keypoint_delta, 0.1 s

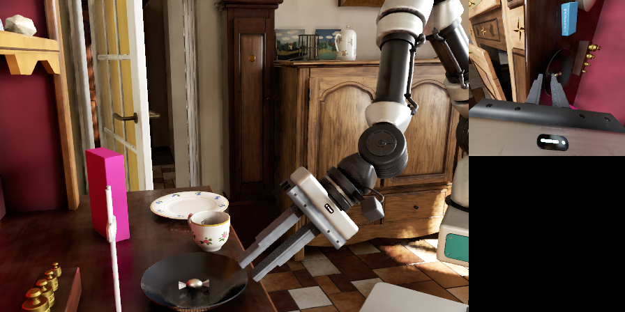R 24 328 605, -75 65 -9, -65 -76 -8, 22. Camera 372, 0 24 97, 100 1 0

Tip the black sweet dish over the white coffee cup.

R488512499500500499500500499
